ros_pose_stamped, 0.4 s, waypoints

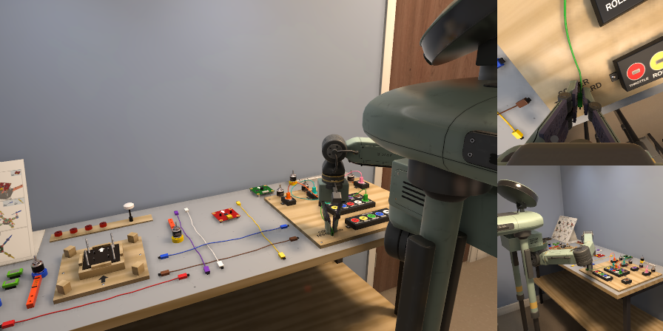R 585 -53 31, 0 0 -100, -47 -88 0, 8. Base. Camera -175 512 539, 88 -35 -31, -39 -92 -5
pose: {position: {x: 0.5855, y: -0.0526, z: 0.0310}, orientation: {x: -0.970, y: 0.241, z: 0.001, w: 0.001}}
gripper: {position: 0.0078}
base: {forward: 0.0000, left: 0.0000, turn_left: 0.000}

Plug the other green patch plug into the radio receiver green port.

pose: {position: {x: 0.5855, y: -0.0526, z: 0.0350}, orientation: {x: -0.970, y: 0.241, z: 0.001, w: 0.002}}
gripper: {position: 0.0049}
base: {forward: -0.0001, left: -0.0002, turn_left: 0.000}
